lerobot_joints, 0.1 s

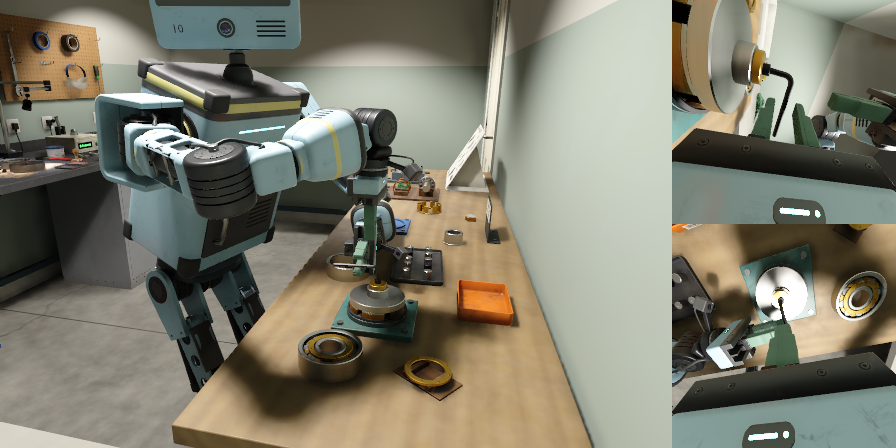R joints 103 25 -76 99 -93 102 58, 471 -87 188, 0 1 -100, 26 -96 -1, 0. L joints 58 30 -72 105 -56 3 13, 445 -83 117, 33 -94 1, 1 1 100, 26. Torso joints 468. Base. Camera 850 -875 478, -48 83 -30, 86 50 0
{"right_j1.pos": 102.7, "right_j2.pos": 25.1, "right_j3.pos": -76.0, "right_j4.pos": 99.0, "right_j5.pos": -93.4, "right_j6.pos": 101.7, "right_j7.pos": 57.7, "right_grip.pos": 0, "left_j1.pos": 58.4, "left_j2.pos": 29.5, "left_j3.pos": -72.1, "left_j4.pos": 105.2, "left_j5.pos": -56.1, "left_j6.pos": 2.8, "left_j7.pos": 13.3, "left_grip.pos": 24, "t1.pos": 467.9, "forward.pos": 0.0, "left.pos": 0.0, "turn_left.pos": 0.0}

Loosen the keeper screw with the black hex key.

{"right_j1.pos": 102.7, "right_j2.pos": 25.1, "right_j3.pos": -76.0, "right_j4.pos": 99.0, "right_j5.pos": -93.4, "right_j6.pos": 101.7, "right_j7.pos": 57.7, "right_grip.pos": 0, "left_j1.pos": 58.1, "left_j2.pos": 30.0, "left_j3.pos": -72.0, "left_j4.pos": 105.7, "left_j5.pos": -56.1, "left_j6.pos": 2.8, "left_j7.pos": 13.2, "left_grip.pos": 24, "t1.pos": 467.9, "forward.pos": -0.1, "left.pos": 0.2, "turn_left.pos": 0.0}
